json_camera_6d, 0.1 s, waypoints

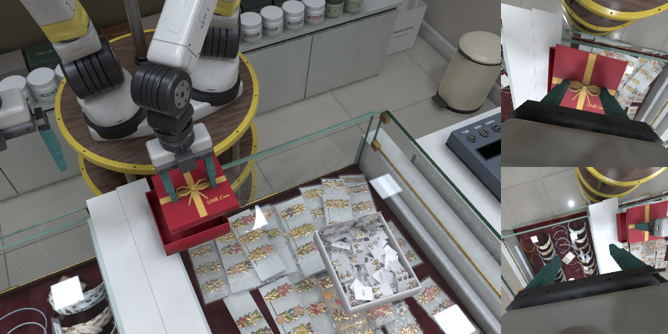R -356 11 709, -1 61 80, 91 -33 26, 110. L -117 41 928, 9 63 77, 92 -35 18, 72. Camera 861, 0 -61 -79
{"right": {"position": [-0.356, 0.011, 0.709], "rotation": [-0.422, -0.722, 0.548, 0.906, -0.332, 0.260], "gripper": 0.110}, "left": {"position": [-0.117, 0.041, 0.928], "rotation": [-0.379, -0.698, 0.607, 0.921, -0.346, 0.176], "gripper": 0.072}}

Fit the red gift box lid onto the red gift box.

{"right": {"position": [-0.355, 0.011, 0.709], "rotation": [-0.422, -0.722, 0.548, 0.906, -0.333, 0.260], "gripper": 0.110}, "left": {"position": [-0.133, 0.049, 0.926], "rotation": [-0.365, -0.703, 0.611, 0.927, -0.332, 0.172], "gripper": 0.072}}
